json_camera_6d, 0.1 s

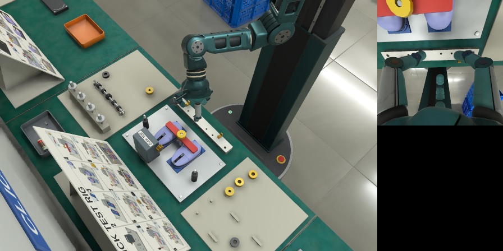R 20 -61 1166, -3 50 87, -15 -86 49, 66, tips 0 -42 153, 36 21 153, -36 21 153. Base. Camera 1051, 3 -50 -86
{"arm": {"position": [0.020, -0.061, 1.166], "rotation": [-0.988, 0.116, -0.100, -0.150, -0.858, 0.491], "gripper": 0.066, "thumb": [0.000, -0.042, 0.153], "index": [0.036, 0.021, 0.153], "middle": [-0.036, 0.021, 0.153]}, "base": [0.000, 0.000, 0.000]}

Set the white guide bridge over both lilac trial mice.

{"arm": {"position": [0.025, -0.049, 1.179], "rotation": [-0.983, 0.140, -0.123, -0.183, -0.851, 0.493], "gripper": 0.066, "thumb": [0.000, -0.042, 0.153], "index": [0.036, 0.021, 0.153], "middle": [-0.036, 0.021, 0.153]}, "base": [0.000, 0.000, 0.000]}
